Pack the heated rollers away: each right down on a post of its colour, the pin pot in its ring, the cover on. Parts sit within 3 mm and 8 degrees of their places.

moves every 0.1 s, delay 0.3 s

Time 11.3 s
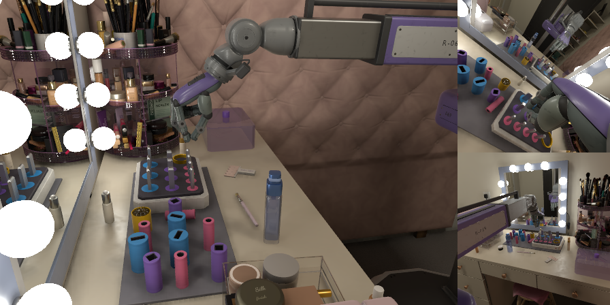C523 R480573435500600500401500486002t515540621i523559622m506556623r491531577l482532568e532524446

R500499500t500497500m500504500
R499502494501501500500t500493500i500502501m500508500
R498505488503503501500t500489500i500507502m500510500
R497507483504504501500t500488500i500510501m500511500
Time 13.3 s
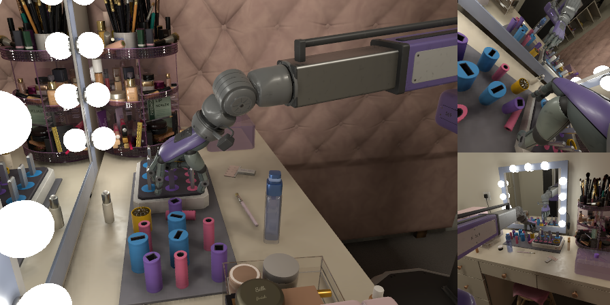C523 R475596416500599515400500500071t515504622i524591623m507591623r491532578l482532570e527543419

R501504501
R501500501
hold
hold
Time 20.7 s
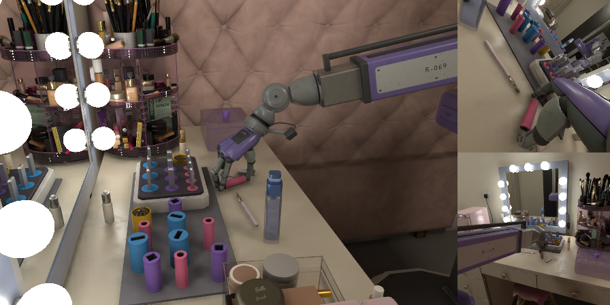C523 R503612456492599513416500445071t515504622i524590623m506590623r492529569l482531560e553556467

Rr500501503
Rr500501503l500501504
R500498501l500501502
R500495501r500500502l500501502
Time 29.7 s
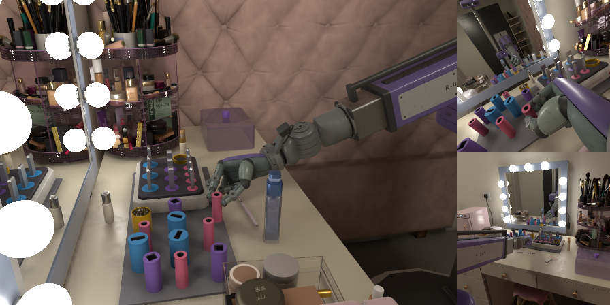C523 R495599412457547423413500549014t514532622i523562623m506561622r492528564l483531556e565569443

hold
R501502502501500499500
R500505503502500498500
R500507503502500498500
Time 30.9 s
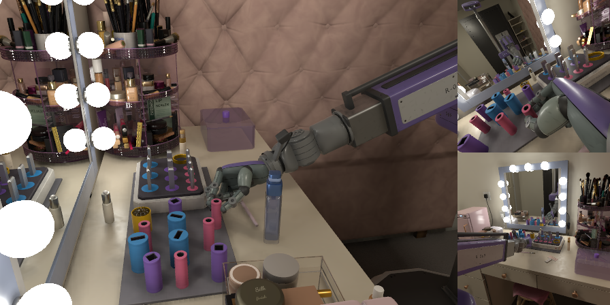C523 R495602411459545421412501547014t514532622i523562623m506561622r492528564l483531556e564572443

Rt502510497i500495499m500496499
Rt499500500i500501500m500501500r500500501
Rt500499500r500500501
Rr500500499
Rt500500499i500501500m500501500r500500499
Rt500499500
Rt500496500i500506500m500505500r500500501
Rt500494500i500506500m500507500r499501505l500500502
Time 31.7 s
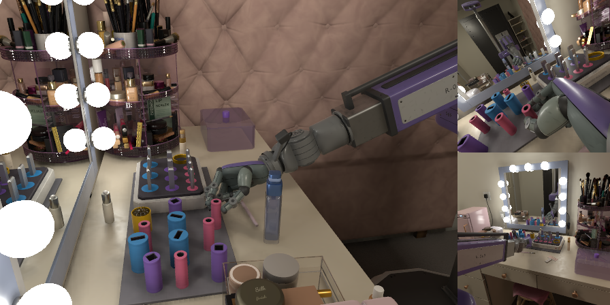C523 R495602411459545421412501547018t514530622i523564623m506562622r492528565l483531556e564573443

Rt501496500i500505500l499500509
Ri500502499r499503507l499500506
Rr500502507l500500505
Rr500502506l501500505
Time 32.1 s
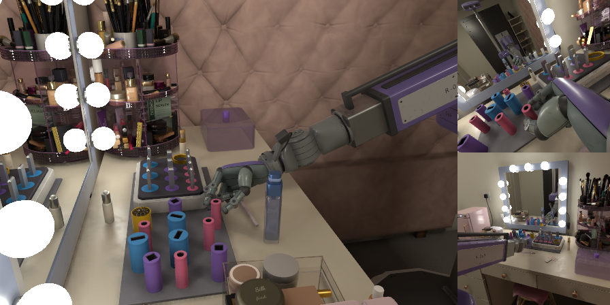C523 R495602411459545421412501547026t514527622i523569624m506567623r492528567l483531557e563573443

Rr500501504l500502507
R501498501
R501494500501500499500r500500501l500501503
R501488500504500498500l500500502
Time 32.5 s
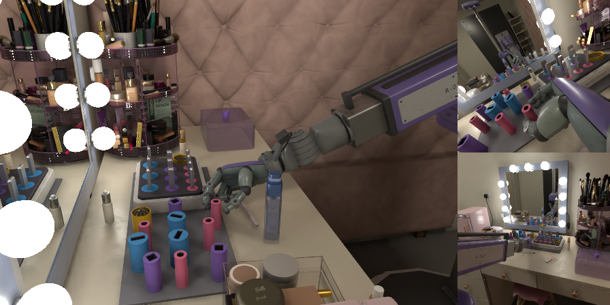C523 R495602411459545421412501547030t515525622i523570623m506570623r491531576l483531566e563573443

R500482499507500497500
R500479499508499496500
R500480499509500495500
R500484500511500494500
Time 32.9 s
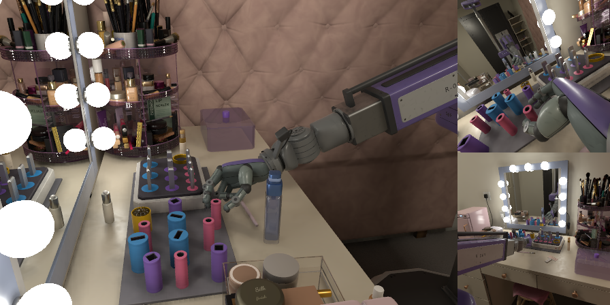C523 R495600411459548422412501547030t515525622i523571623m506570623r491531578l482532570e564568443

R499488499513500493500
R499492499515500492500
R499495498517500491500
R499497498519500491500
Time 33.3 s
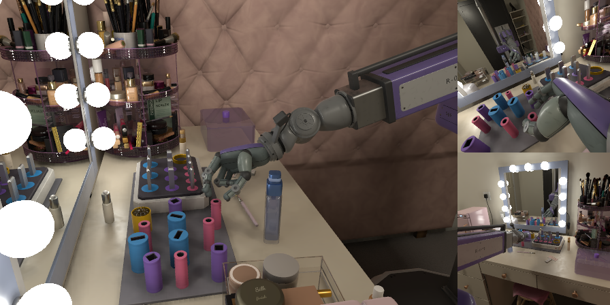C523 R495593411464561429411501547030t515525622i523571623m506570623r491531578l482532570e562557440

R498497498519500491500
R498497498519500491500
R499497497518500491500
R499498496518500491500
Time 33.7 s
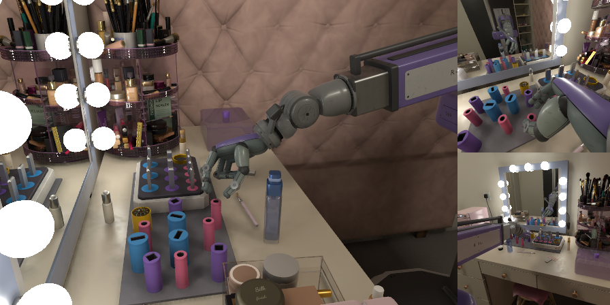C523 R495593410472579445412501547030t515525622i523571623m506570623r491531578l482532570e558549433

R499498496519500491500
R498498497519500491500
R499498497518500490500
R499498496517500491500
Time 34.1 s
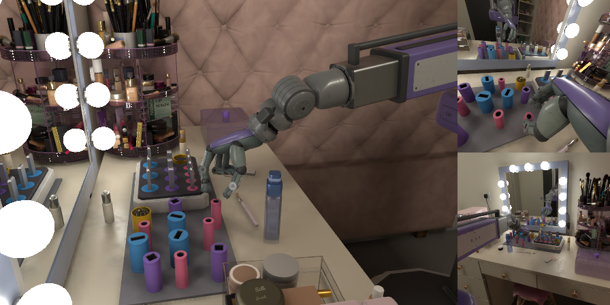C523 R494592410481591463412501547030t515525622i523571623m506570623r491531578l482532570e554544426

R499498496516500492500
R499499498513500494500
R500500499509500495500
hold
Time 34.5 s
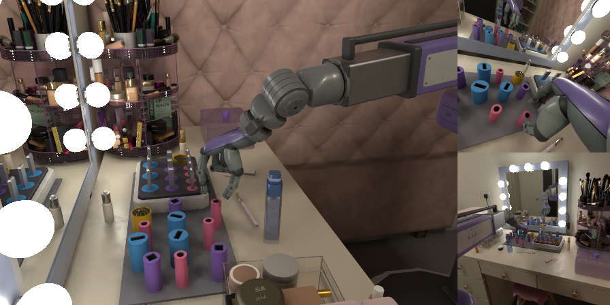C523 R494592409493599487412500547030t515525622i523571623m506570623r491531578l482532570e547541415

hold
hold
R501500501500498500500
R501501502500497500500
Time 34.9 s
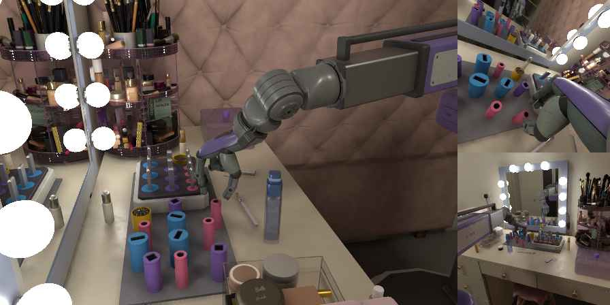C523 R494592409500600500412500547030t515525622i523571623m506570623r491531578l482532570e543540409

R500502503500496500500
R500502503500496500500
hold
hold
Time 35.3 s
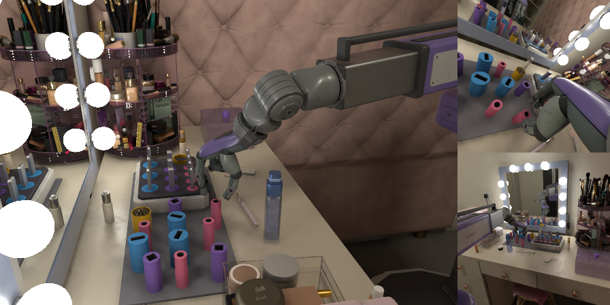C523 R494593409500600500411500545030t515525622i523571623m506570623r491531578l482532570e544540409

hold
R501508501t500501500i500501500m500499500
R501515501t500505500i500497500m500496500
R500516501
R500510501t500504500m500496500
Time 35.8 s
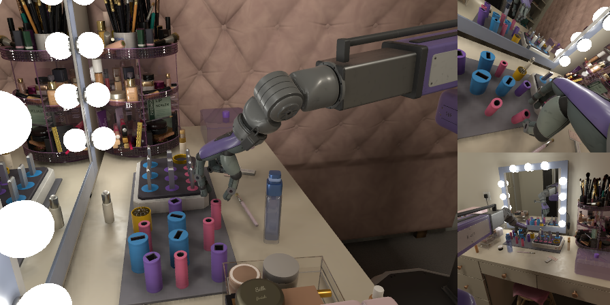C523 R494593409500600500409500543030t515525622i523571623m506570623r491531578l482532570e544541411

R501505501t500504500i500497500m500496500
R501501501t500504500m500496500
Rt500504500i500497500m500496500
Rt500504500i500497500m500496500
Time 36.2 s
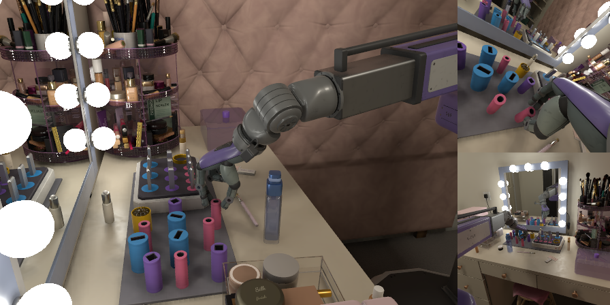C523 R494599409500600500409500543022t515529622i523568623m506566623r491531578l482532570e544545411

Rt500499500i500497500m500501500
Ri500496500
R501498501t500505498i500499500m500497499
R500495501t501514496i499497499m500492498r500499496l501500497
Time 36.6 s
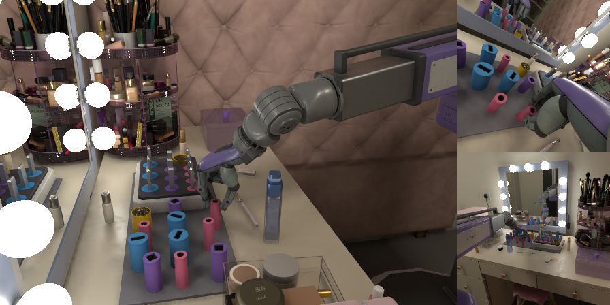C523 R494599409500600500410500543016t515532622i523565623m506563623r491531578l482532570e544546411

R500488502l502499496
R499480503t501513496i499495499r500499496
R498469509t501513495i499493498m499492496r500499496l502499496
R494460516r500499496l501499496
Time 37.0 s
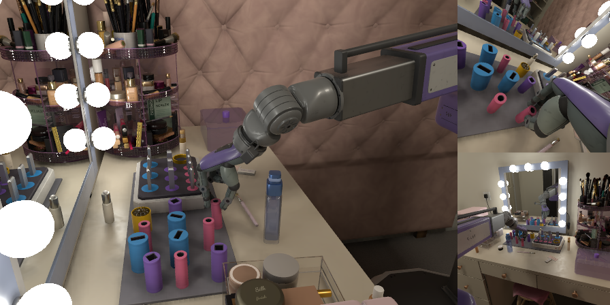C523 R494599409500600500409500543014t515533622i524564623m506562623r491531578l482532570e544545411

R490459527m500491496r500499496l501499496
R486461535t501514495m500492497r500499496l501499496
R483467543t501515494i499493498r500499496l501500497
R481473546t501516494m500491497r500499496
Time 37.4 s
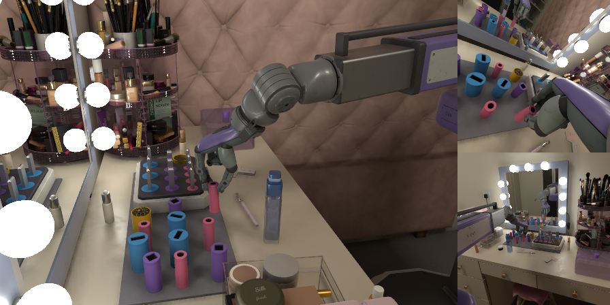C523 R493589412500600500410500543013t516534622i523564623m506561623r492530573l484530564e543537413

R480478549t501517493i499492498m500491496r500499496l500501499
R480481549t501518493i499491498m500490496r500500496l500501499
R481487547r500500496l500501499
R483493543l500501499
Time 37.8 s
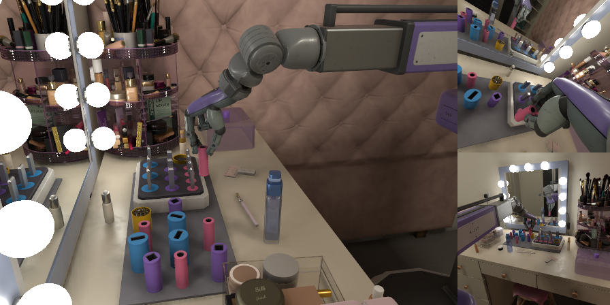C523 R485575429500600500409500542013t516534622i523564622m506561623r492528569l484530559e536524430

R488501531r500500497
R493507518
R498507507
R500503502
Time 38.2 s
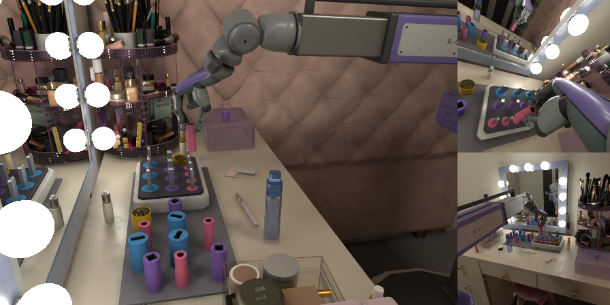C523 R479570445500600500409500542013t515535622i524563623m506561623r492528566l483531557e530521441

R501500501
hold
hold
R502504501502500502500
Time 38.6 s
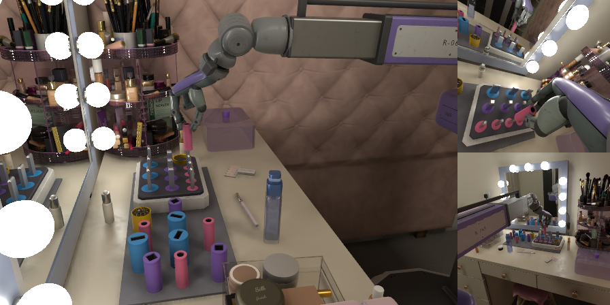C523 R477573449500600500409500543013t515535622i524563623m506561623r492528565l483531557e529523444

R503509501505500503500
R503513501
R502514500
R501519501
R501525501
